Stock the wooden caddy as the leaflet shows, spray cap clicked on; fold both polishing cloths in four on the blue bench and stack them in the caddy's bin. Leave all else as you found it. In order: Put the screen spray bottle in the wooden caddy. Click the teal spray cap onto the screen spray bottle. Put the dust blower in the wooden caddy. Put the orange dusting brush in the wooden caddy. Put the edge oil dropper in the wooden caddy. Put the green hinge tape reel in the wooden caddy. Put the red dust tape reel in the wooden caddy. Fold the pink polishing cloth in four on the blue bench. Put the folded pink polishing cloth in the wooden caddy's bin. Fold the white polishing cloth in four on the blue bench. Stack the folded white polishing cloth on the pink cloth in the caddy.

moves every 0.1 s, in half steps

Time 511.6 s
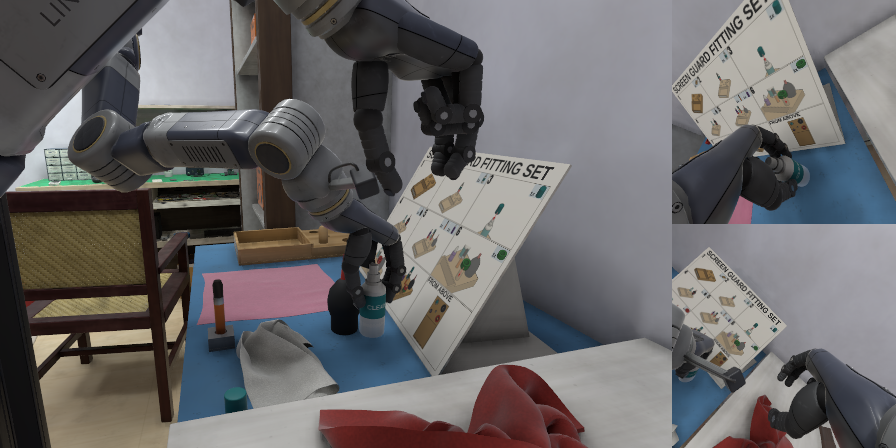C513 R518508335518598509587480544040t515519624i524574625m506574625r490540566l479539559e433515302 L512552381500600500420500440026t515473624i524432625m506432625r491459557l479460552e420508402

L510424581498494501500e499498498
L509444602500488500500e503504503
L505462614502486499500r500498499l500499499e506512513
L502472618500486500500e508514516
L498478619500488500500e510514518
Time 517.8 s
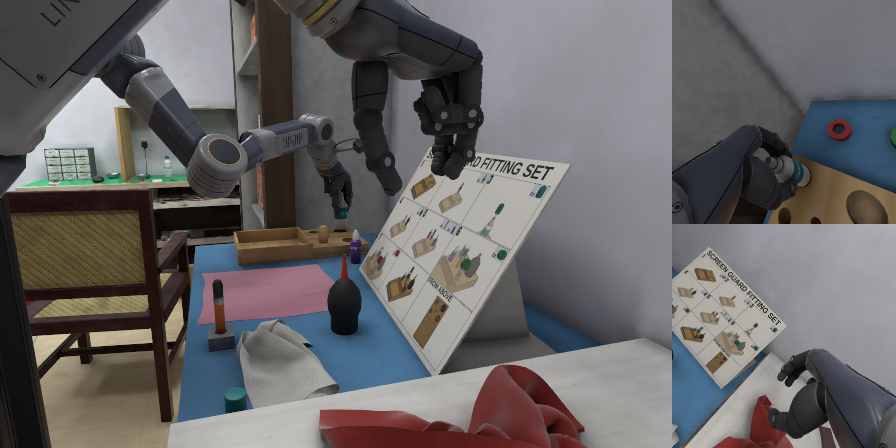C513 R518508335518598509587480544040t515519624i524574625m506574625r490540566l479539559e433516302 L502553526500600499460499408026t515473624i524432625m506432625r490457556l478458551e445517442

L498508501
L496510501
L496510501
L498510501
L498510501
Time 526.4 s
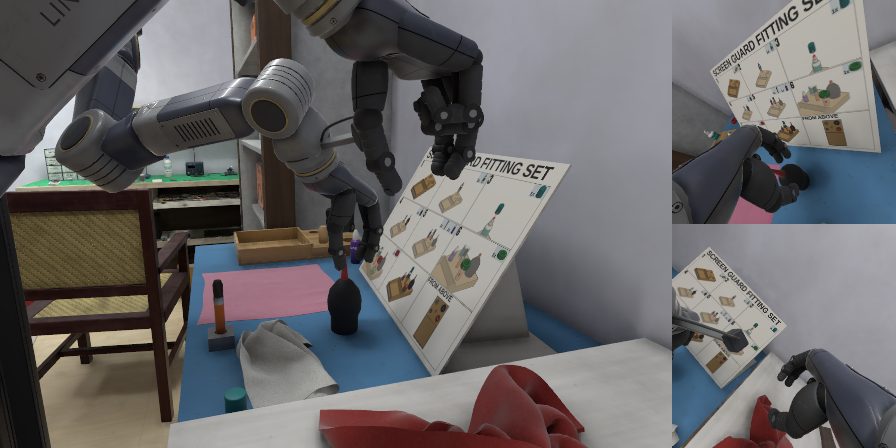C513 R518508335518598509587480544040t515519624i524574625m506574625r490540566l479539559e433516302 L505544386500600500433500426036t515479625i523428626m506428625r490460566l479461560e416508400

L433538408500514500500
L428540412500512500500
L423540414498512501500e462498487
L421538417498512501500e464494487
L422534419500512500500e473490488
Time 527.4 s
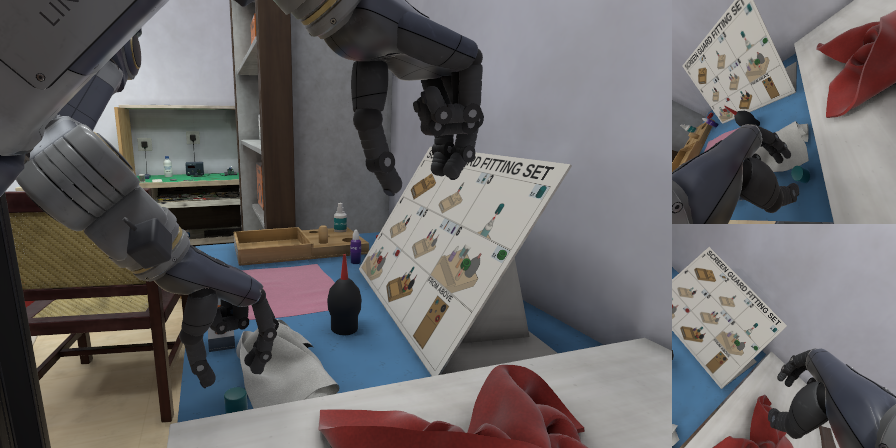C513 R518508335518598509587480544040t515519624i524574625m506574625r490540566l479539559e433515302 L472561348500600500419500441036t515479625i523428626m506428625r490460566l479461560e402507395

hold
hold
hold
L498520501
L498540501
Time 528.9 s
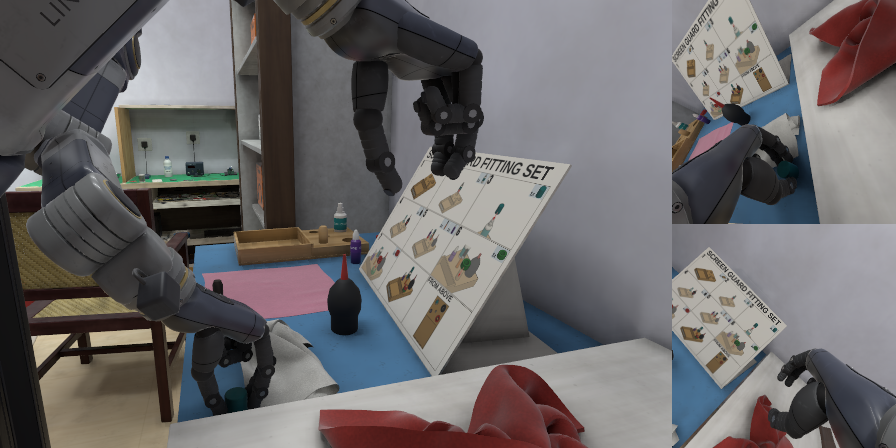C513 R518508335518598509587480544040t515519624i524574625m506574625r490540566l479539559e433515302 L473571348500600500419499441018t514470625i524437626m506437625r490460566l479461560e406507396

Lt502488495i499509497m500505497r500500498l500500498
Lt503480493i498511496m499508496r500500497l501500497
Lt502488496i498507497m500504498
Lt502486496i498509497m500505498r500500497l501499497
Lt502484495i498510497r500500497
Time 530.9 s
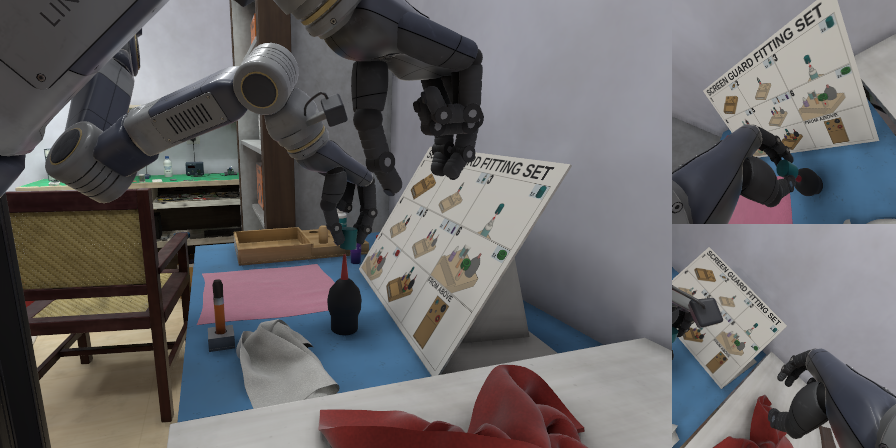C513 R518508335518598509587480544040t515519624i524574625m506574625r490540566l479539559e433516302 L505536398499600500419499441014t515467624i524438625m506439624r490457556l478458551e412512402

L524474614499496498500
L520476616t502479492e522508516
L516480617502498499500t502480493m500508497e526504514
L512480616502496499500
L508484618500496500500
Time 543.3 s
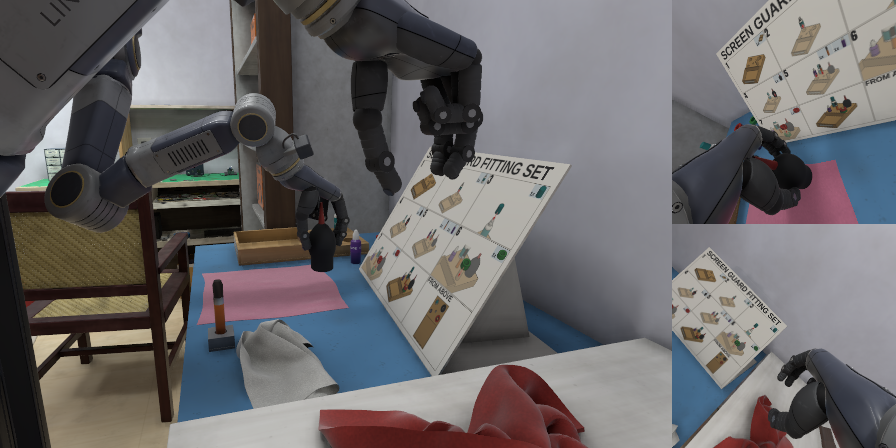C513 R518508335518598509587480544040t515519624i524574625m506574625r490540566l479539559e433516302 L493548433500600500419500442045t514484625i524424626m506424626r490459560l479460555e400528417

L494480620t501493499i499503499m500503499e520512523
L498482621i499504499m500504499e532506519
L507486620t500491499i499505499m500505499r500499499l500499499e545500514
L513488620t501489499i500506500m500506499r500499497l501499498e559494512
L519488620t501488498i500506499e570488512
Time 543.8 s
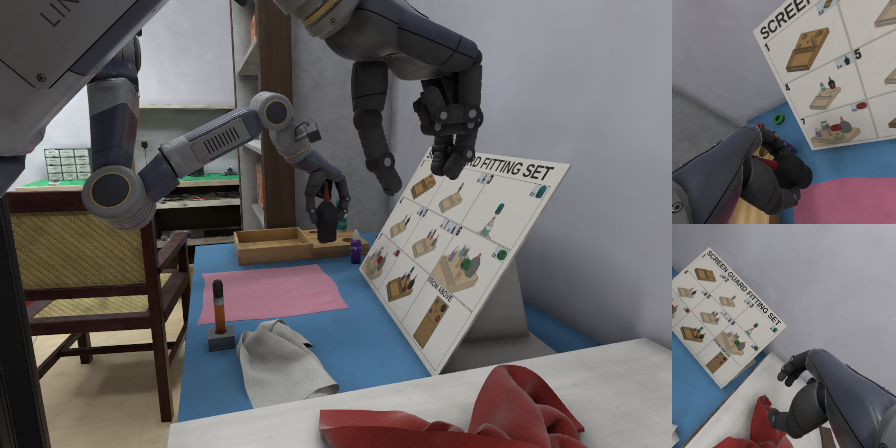C513 R518508335518598509587480544040t515519624i524574625m506574625r490540566l479539559e433516302 L496544466499600500419499442043t515483624i524425626m506425626r490458559l479459554e410529421

L525492618r500499497l500499498e578482518
L531498616t500491499i499504499m500504499l500500498e582478525
L535504615t500493499m500503499l500500498
L539514609501498497500t500494499i499503500r499500500l501500500
L539526597t500495499r499501501l500500501
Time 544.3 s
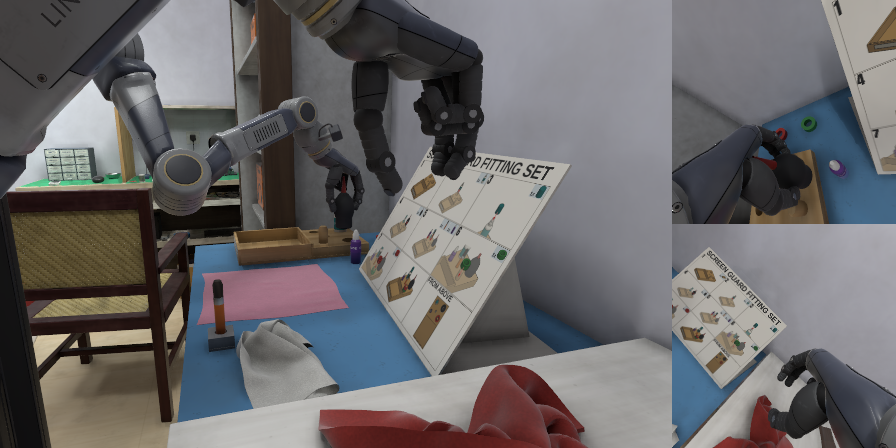C513 R518508335518598509587480544040t515519624i524574625m506574625r490540566l479539559e433516302 L505546497499600499419499441043t515483624i524425625m506425625r490458557l479459552e432523430

L530536564r500501502
L517540532t501493499
L506526511t501492499
L499508503t501491499r500500499
Li500504499
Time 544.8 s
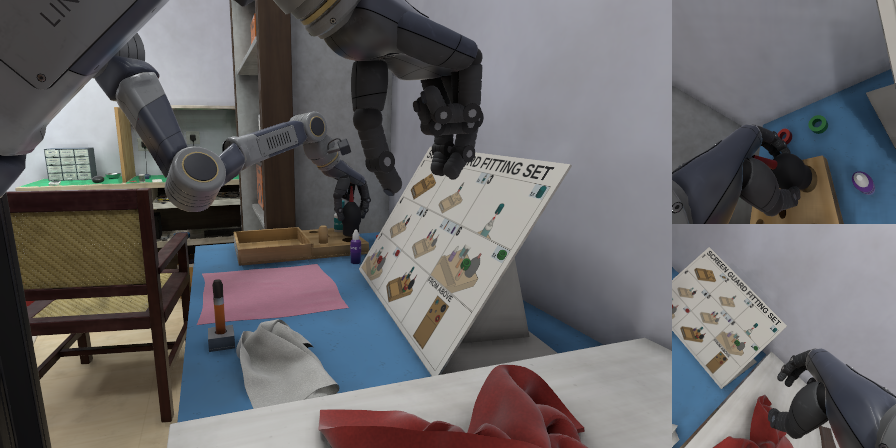C513 R518508335518598509587480544040t515519624i524574625m506574625r490540566l479539559e433516302 L509552504500600500419500441043t515483624i524425626m506425625r490458559l478459553e437522436

Lt500492499m500504499r500499499
hold
hold
L497500499t501491499l500500499
L497504499r500500499
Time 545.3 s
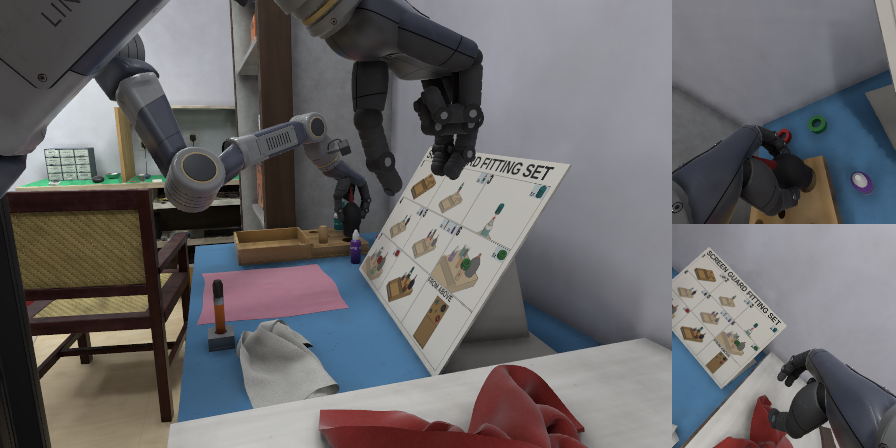C513 R518508335518598509587480544040t515519624i524574625m506574625r490540566l479539559e433516302 L509553504500600500419500441043t514483624i524425625m506425625r490458558l478459553e436523436

L496508499
L495510497
L497508499
L498508501l501499499
L498508501r499499499
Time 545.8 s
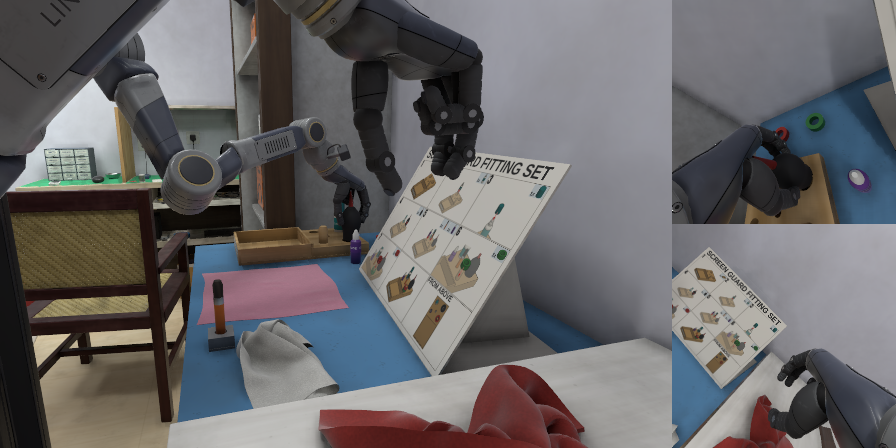C513 R518508335518598509587480544040t515519624i524574625m506574625r490540566l479539559e433516302 L509555503500600500419500441043t515483624i524425625m506425625r490458557l478459552e435524436

L498510501
L496510501
L496510501
L498510501e503498497
L498510501t501494499i499504500
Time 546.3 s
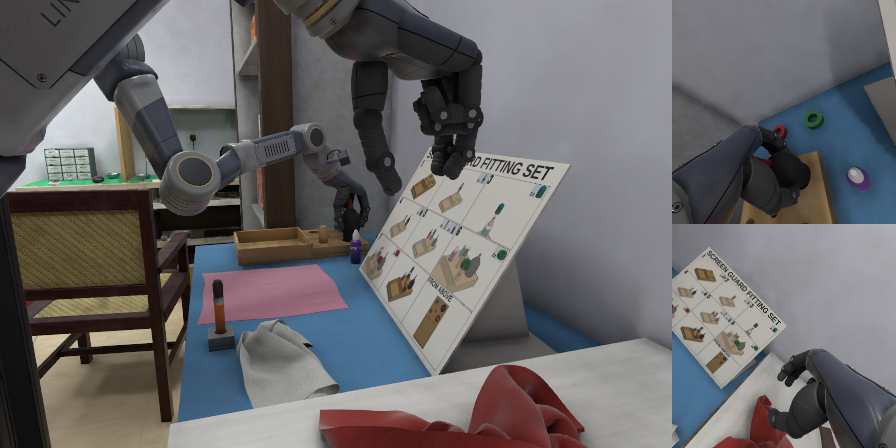C513 R518508335518598509587480544040t515519624i524574625m506574625r490540566l479539559e433516302 L509558503500600500419500441040t515481624i524426625m506425625r490457556l478458551e434524436

L498510501t501495500i499503500r500501501l500501501
L498510501t500497500l500501502
L498510501t500498500i500501500m500502500r500501502
L498510501t500499500r500501503l501501503
L498506501t500499500i500499500m500501500r500501503
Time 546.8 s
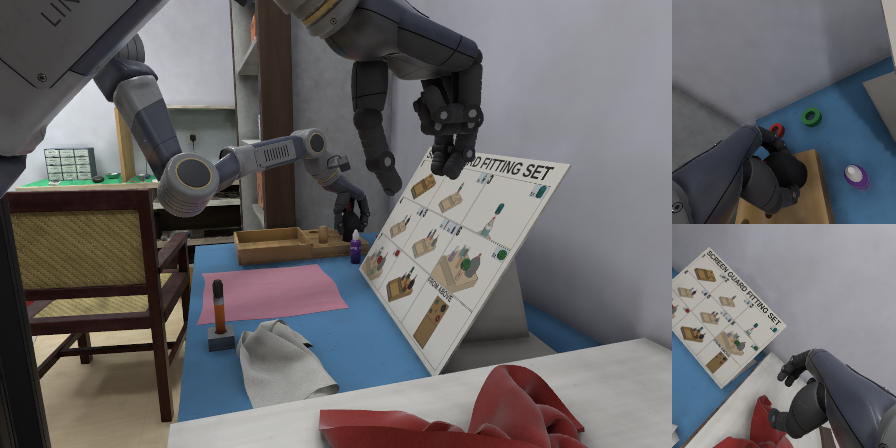C513 R518508335518598509587480544040t515519624i524574625m506574625r490540566l479539559e433516302 L509561503500600500419500441040t515481624i524427625m506426625r490459559l478460554e433525436

L498502501t500499500r500501503l501501503
Lt500499500r500501503
Lt500500499m500501500l500500502
Lr500500502
Lt500499500m500501500r500500501
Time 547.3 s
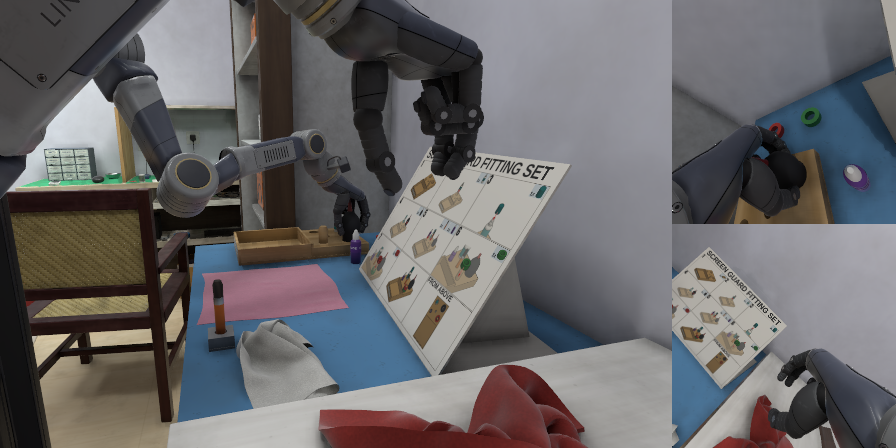C513 R518508335518598509587480544040t515519624i524574625m506574625r490540566l479539559e433516302 L509561503500600500419500441042t515482624i523426625m506426626r490459563l478460557e433525436

Lt500499501m500500499r500500499l500500499
Lt500501501i500498500m500498500
Lt500502500i500497500m500497500
Lt500504500i500495500m500496500
Lt500508500i500492500m500492500r500500501l501500501
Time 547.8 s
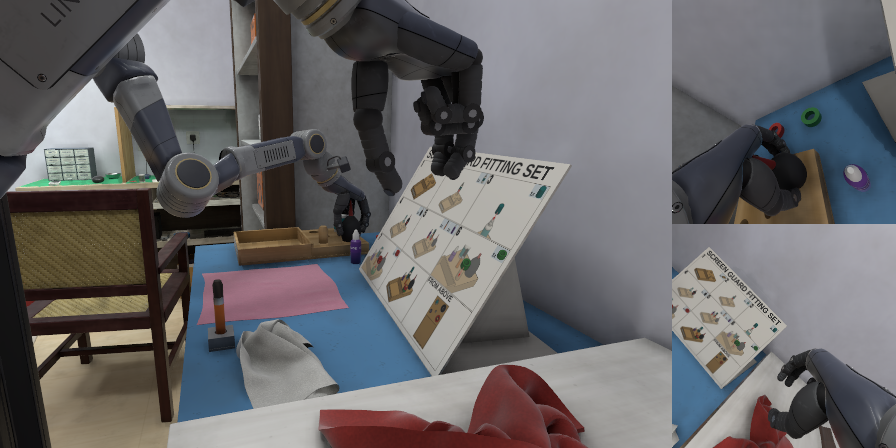C513 R518508335518598509587480544040t515519624i524574625m506574625r490540566l479539559e433516302 L509561503500600500419500441049t515486625i523422625m506422625r490460562l478460556e433525436

Lt500507500r500500502l501500502
Lt500504500i500496500
Lm500499500r500500502l500500502
Lt501499500r500500502
L498486501
L496460501l500501501
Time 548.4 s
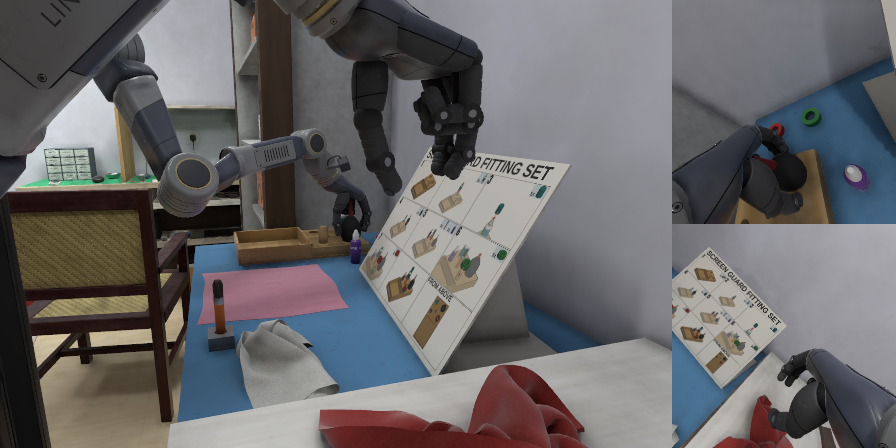C513 R518508335518598509587480544040t515519624i524574625m506574625r490540566l479539559e433516302 L509561503500600500419500441060t515491625i523416625m506416625r490460565l478460559e433525436

L496436501
L498422501500504500500
L494416494500516500500t500492500i500508500m500509500e534472499
L481416481498530501500t500489500i500512500m500512500e527476499
L470436453498542501500t500489500i500512500m500512500e504494494
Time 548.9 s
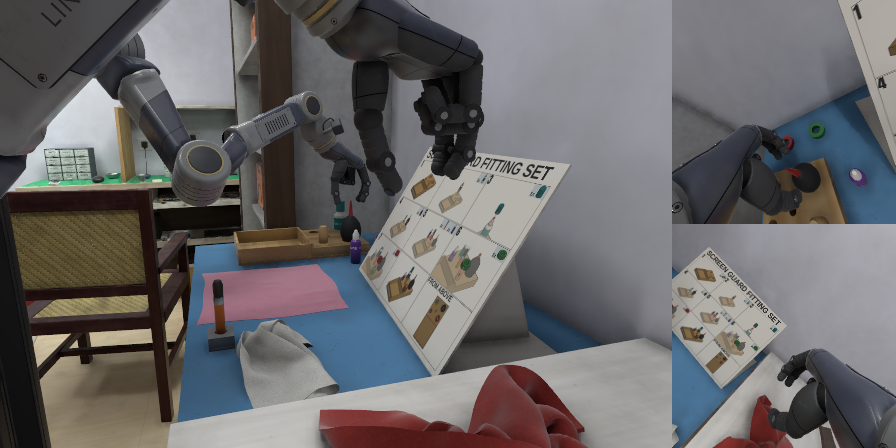C513 R518508335518598509587480544040t515519624i524574625m506574625r490540566l479539559e433516302 L507539501500600500413500451046t515484625i524423625m506423626r490460566l478461560e440519435

L456472420500546500500t500489500m500506500e468518481
L448496397500548500500t500497500i500505500m500505500
L448502391498548501500t500496500i500504500
L450504390498546501500t500497499i500502500m500503499
L450504390498546501500t500490498i500505499m500505498r500500498l501499498e430530486
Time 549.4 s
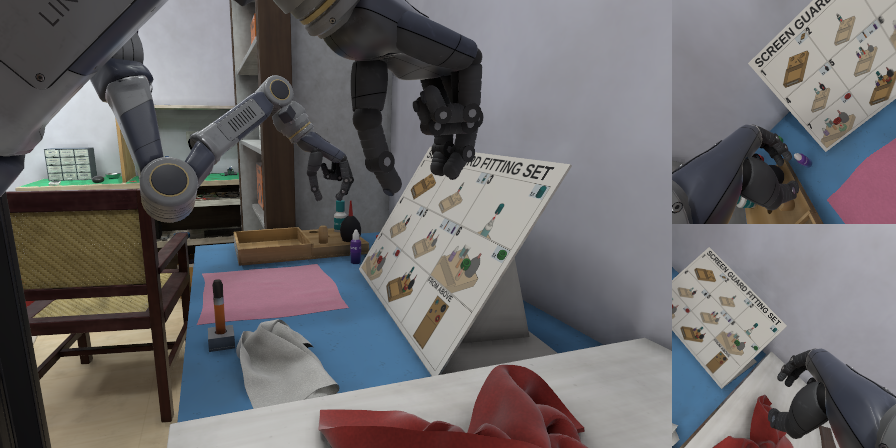C513 R518508335518598509587480544040t515519624i524574625m506574625r490540566l479539559e433516302 L495536474501600500400501493028t515475625i523432625m506432625r490460566l478461560e425527430

L448504391499546503500t500499500i500501500m500501500r500500501l501500500e432526491
L450504390499548503500r500500501e432524500
L450504390498548501500m500498501l500500501e435522507
L450504390498546501500i500499500
L450504390498546501500
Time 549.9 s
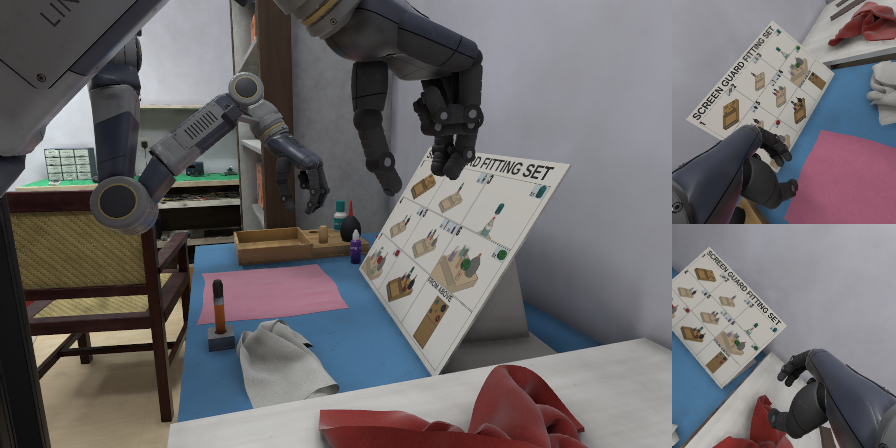C513 R518508335518598509587480544040t515519624i524574625m506574625r490540566l479539559e433516302 L482537444501600501407500537026t515474625i523433625m506433625r490460566l479461560e406534431

L452504389498546501500
L452504389498546501500
L452506389499546503500e472504505
L452508389499546503500e478500499
L452508389498546501500e485502505
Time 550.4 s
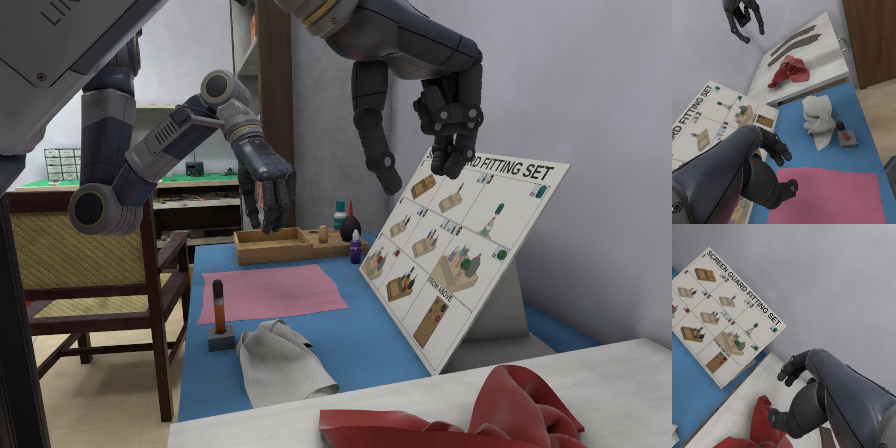C513 R518508335518598509587480544040t515519624i524574625m506574625r490540566l479539559e433516302 L469538413500600500432500573026t515474625i524433625m506433625r490460566l479461560e396536434

L454514395498542501500e494506519
L455522397498538501500e499508522
L464528417498526501500e497506522
L475534445497512499500e493508530
L486528471e495506529
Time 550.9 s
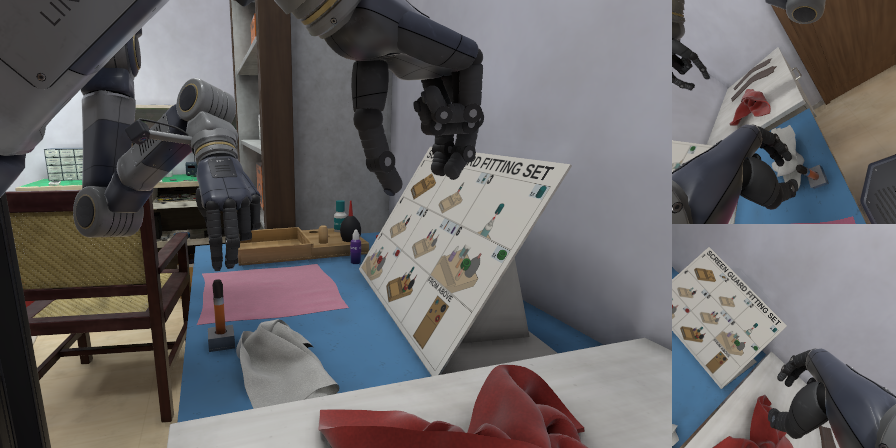C513 R518508335518598509587480544040t515519624i524574625m506574625r490540566l479539559e433516302 L459545388500600500456500590026t515474625i524433625m506433625r490460566l479461560e395538440

L493514492
hold
L499500503500500500500
hold
L498498501
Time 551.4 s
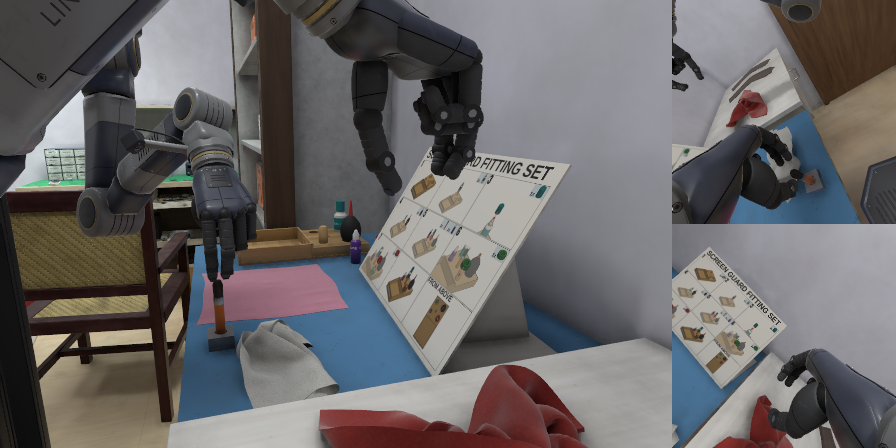C513 R518508335518598509587480544040t515519624i524574625m506574625r490540566l479539559e433516302 L458546387500600500456500590026t515474625i524433625m506433625r490460566l479461560e394539442

hold
L498508501
L499524503
L499538503
L497546503
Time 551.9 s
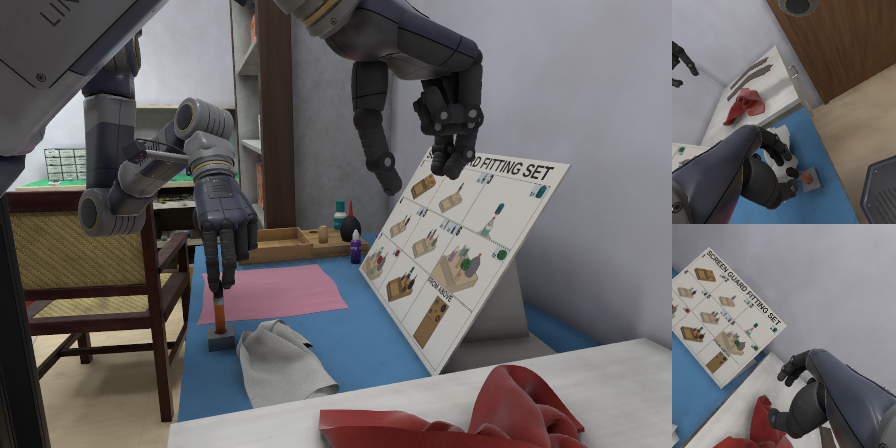C513 R518508335518598509587480544040t515519624i524574625m506574625r490540566l479539559e433516302 L458551387500600500456500590026t515474625i524433625m506433625r490460566l479461560e393539445

L496546501
L498538501
L498524501
L498510501
hold
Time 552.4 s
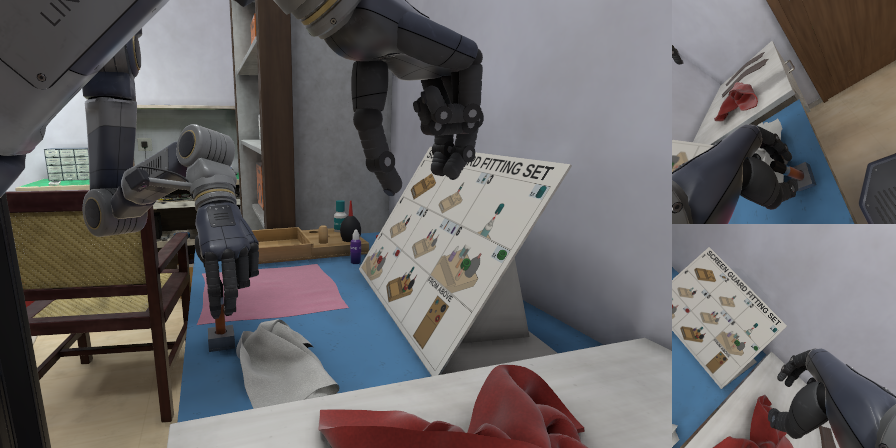C513 R518508335518598509587480544040t515519624i524574625m506574625r490540566l479539559e433516302 L458560387500600500456500590026t515474625i524433625m506433625r490460566l479461560e391540451

hold
Lt500494500i500505500m500505500
hold
Lt500494500i500505500m500505500
Lt500495500i500505500m500505500
Lt500495500i500505500m500505500
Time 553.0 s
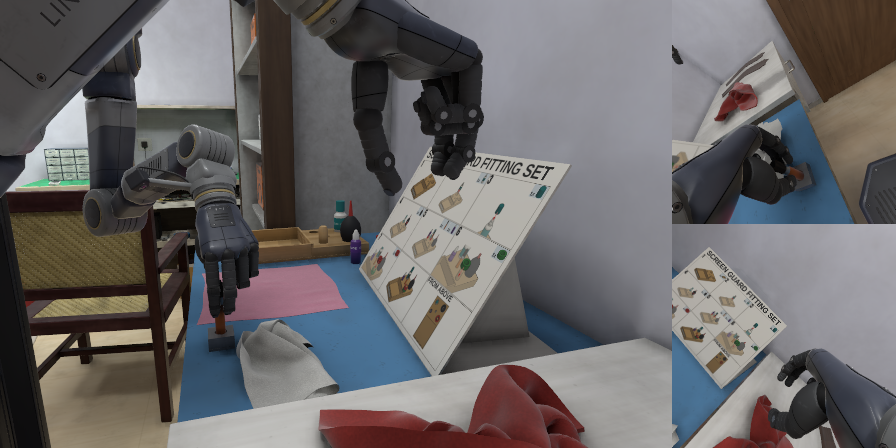C513 R518508335518598509587480544040t515519624i524574625m506574625r490540566l479539559e433516302 L458560387500600500456500590013t515467625i524439625m506439625r490460566l479461560e391540451

Lt500495500i500505500m500505500
Lt500495500i500505500m500505500
Lt500497499i500501499m500501499
Lt500493497i499502498m500502498r500500499l500500499
Lt501488495i499504498m500504497r500500497l501500497
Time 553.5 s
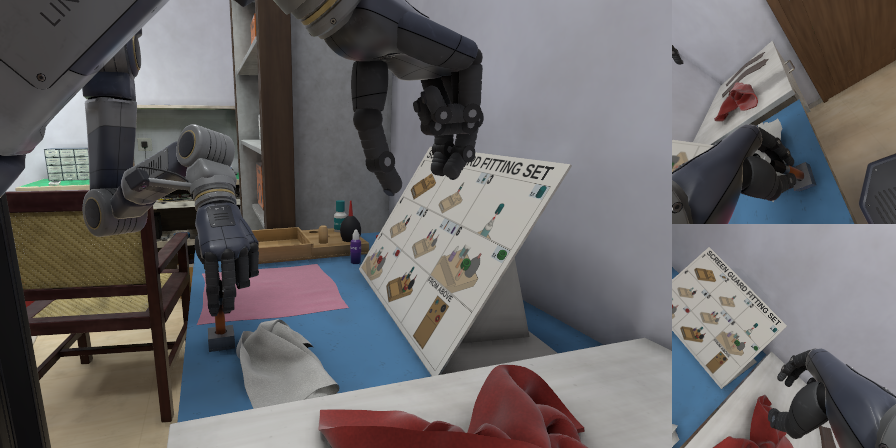C513 R518508335518598509587480544040t515519624i524574625m506574625r490540566l479539559e433516302 L458560387500600500456500590008t515465625i524442625m506442625r490460566l479461559e391540451

Lt501488496i499506499m500505498
Lr500500497
Li499506498m499506498r500500497l501500497
hold
Lr500500497
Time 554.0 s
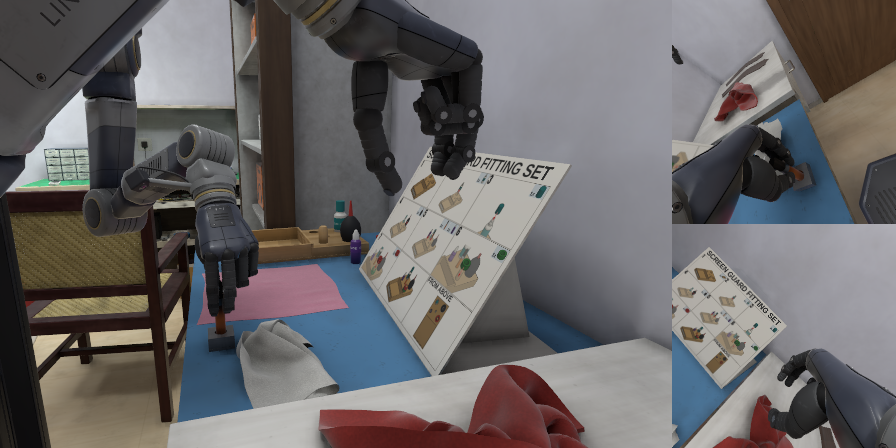C513 R518508335518598509587480544040t515519624i524574625m506574625r490540566l479539559e433516302 L458560387500600500456500590006t515463624i524443625m506443625r490460561l479461555e391540451

L497486503r500500497l500500498
L497464503
L507452521500492500500
L524454553500480500500r500499498l500499498
L535462585500472500500
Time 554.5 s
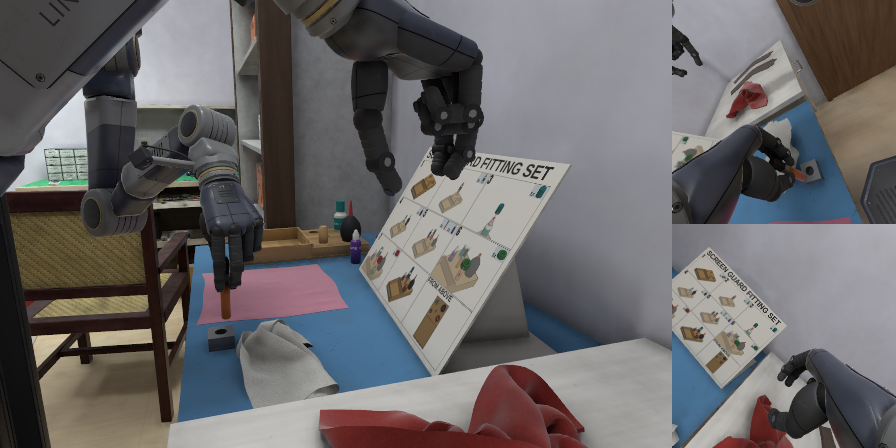C513 R518508335518598509587480544040t515519624i524574625m506574625r490540566l479539559e433516302 L461551393500600500450500586006t515463624i524443625m506443625r490460558l479460553e393540448

L540470605500466500500
L540476613500464500500r499499499l500499499
L540478613500464500500
L538478614502464499500
L536480614502464499500r500498499l500499500
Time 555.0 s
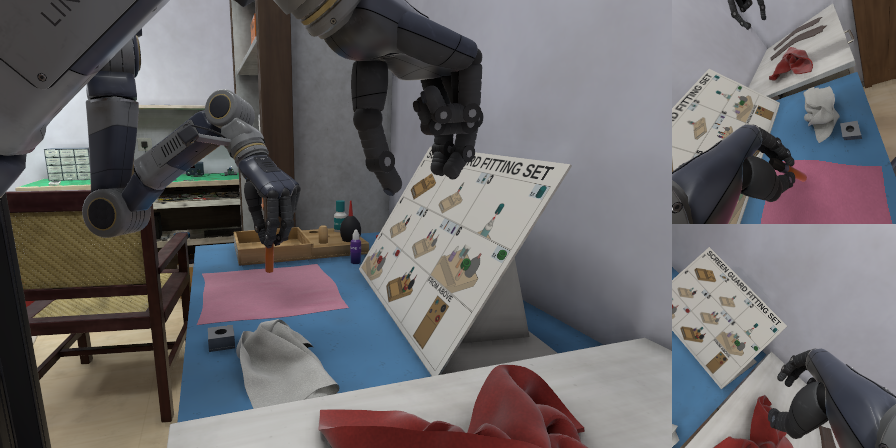C513 R518508335518598509587480545040t515519624i524574625m506574625r490540566l479539559e433516302 L473544423500600499424501565005t515463624i524443625m506443625r490459557l478459551e394540448

L535482615500462500500
L533482616500462500500
L531484616503462501500
L529486617503460501500
L529486619502460499500e568482475
